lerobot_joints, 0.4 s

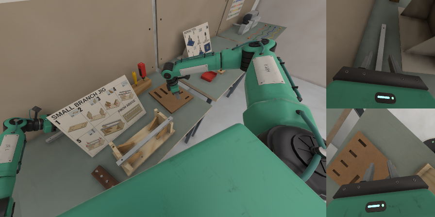R joints 94 49 -114 99 82 -87 -19, 567 -357 129, -11 -32 -94, -94 35 0, 38. L joints 39 35 -23 59 -91 76 -76, 723 348 63, 27 -72 -64, -93 -36 0, 48. Torso joints 673. Base. Camera 123 -32 677, 55 -27 -79, -43 -90 0
{"right_j1.pos": 93.8, "right_j2.pos": 48.8, "right_j3.pos": -114.3, "right_j4.pos": 98.5, "right_j5.pos": 82.1, "right_j6.pos": -87.0, "right_j7.pos": -18.7, "right_grip.pos": 35, "left_j1.pos": 38.9, "left_j2.pos": 35.2, "left_j3.pos": -22.8, "left_j4.pos": 59.1, "left_j5.pos": -90.7, "left_j6.pos": 75.7, "left_j7.pos": -76.5, "left_grip.pos": 43, "t1.pos": 673.5, "forward.pos": 0.0, "left.pos": 0.0, "turn_left.pos": 0.0}

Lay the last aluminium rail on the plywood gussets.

{"right_j1.pos": 93.8, "right_j2.pos": 48.8, "right_j3.pos": -114.3, "right_j4.pos": 98.5, "right_j5.pos": 82.1, "right_j6.pos": -87.0, "right_j7.pos": -18.7, "right_grip.pos": 35, "left_j1.pos": 38.6, "left_j2.pos": 32.1, "left_j3.pos": -24.1, "left_j4.pos": 54.2, "left_j5.pos": -91.3, "left_j6.pos": 72.7, "left_j7.pos": -80.5, "left_grip.pos": 43, "t1.pos": 673.5, "forward.pos": 0.0, "left.pos": 0.0, "turn_left.pos": 0.0}
